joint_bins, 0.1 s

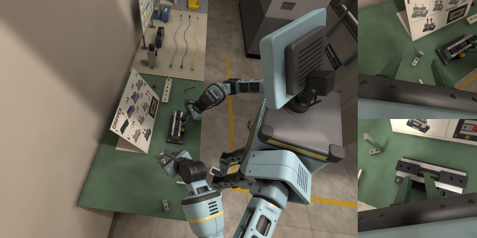R joints 58 16 -60 112 -143 82 27, 446 46 121, 43 45 -78, 72 -69 0, 28. L joints 47 85 -30 137 -109 61 33, 409 317 236, 62 -25 -74, -36 -93 1, 62. Torso joints 507. Base. Camera 290 547 984, 18 -50 -85, -90 -43 6

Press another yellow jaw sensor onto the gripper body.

127 133 134 125 128 127 127 71 128 129 128 128 128 127 128 144 128 128 128 128
